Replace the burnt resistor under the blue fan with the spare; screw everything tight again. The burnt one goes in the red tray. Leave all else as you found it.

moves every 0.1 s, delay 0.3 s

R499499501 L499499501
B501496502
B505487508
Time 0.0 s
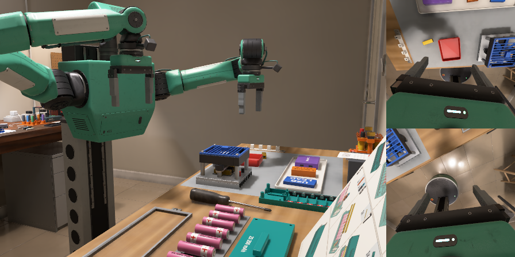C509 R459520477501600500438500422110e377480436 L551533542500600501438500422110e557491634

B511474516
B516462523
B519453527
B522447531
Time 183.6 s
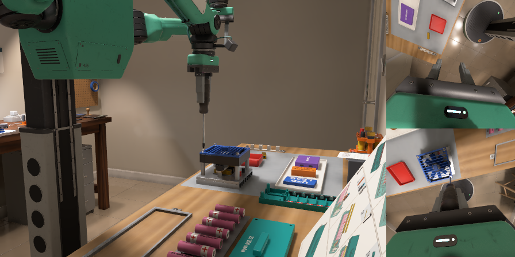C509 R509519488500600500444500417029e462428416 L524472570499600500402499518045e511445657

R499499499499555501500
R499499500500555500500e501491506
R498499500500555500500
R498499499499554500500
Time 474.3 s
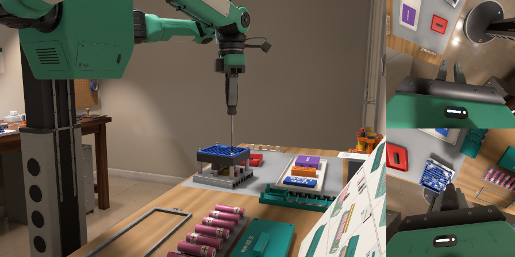C509 R527520476500600500511500401029e462443412 L527472569499600500402499518018e512447656

R498505499500524500500e502501502
R499503501500546500500e503497504
R499501501499557500500
R500501501499559500500
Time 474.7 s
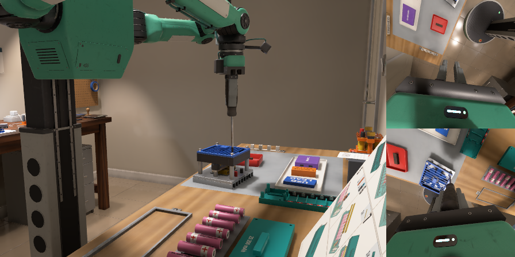C509 R527521476500600500508500400029e462443412 L527472569499600500402499518018e512447656

R500501500499558500500
R501501499499559500500e504494506
R501501498499559501500
R500501498498559501500
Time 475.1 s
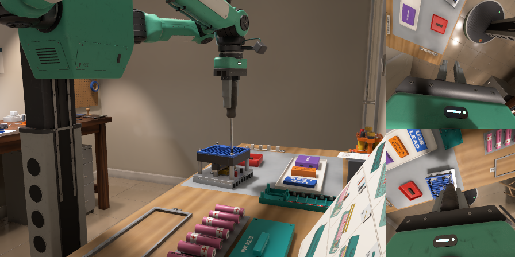C509 R527522477500600501428501431029e463442413 L527472570499600500402499518018e512447656

R499501498497558501500
R499501497497558501500
R499501496498558502500e504493507
R499501495498559502500
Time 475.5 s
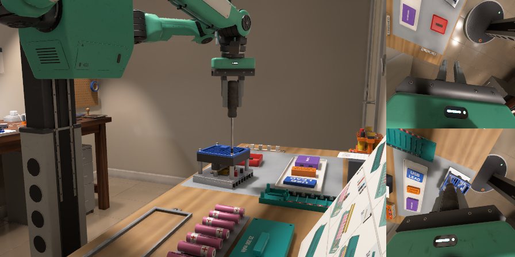C509 R528522477501600502400501501029e463440414 L527472569499600500402499518018e512447656

R498501496498559502500
R497501496498559503500
R496501496498558503500
R496501496498558503500e503491507
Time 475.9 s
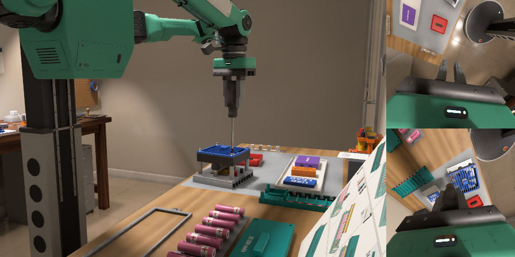C509 R529522477502600501447500585029e464436415 L527472569499600500402499518018e512447656

R495501497499559503500
R495501497499559503500
R494502498499558503500
R494502498499558503500
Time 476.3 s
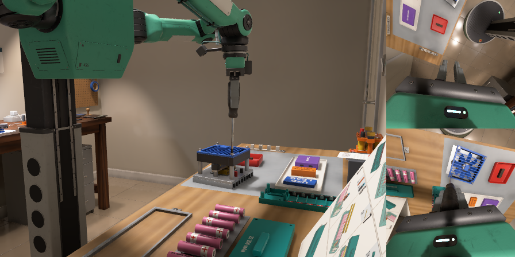C509 R529522476501600501520499598029e464433416 L527472569499600500402499518018e512447656

R494501499499559503500
R494500499499555502500e503489509
R495496500500534502500
R497492500500507502500
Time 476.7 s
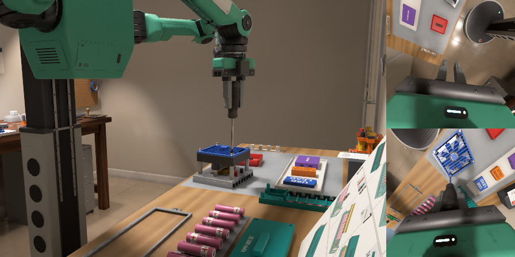C509 R528522475501600500593499536029e464428418 L527472569499600500402499518018e512447656

R498492500500477501500
R500496499500454500500
R501499500501444500500
R501499500501442499500
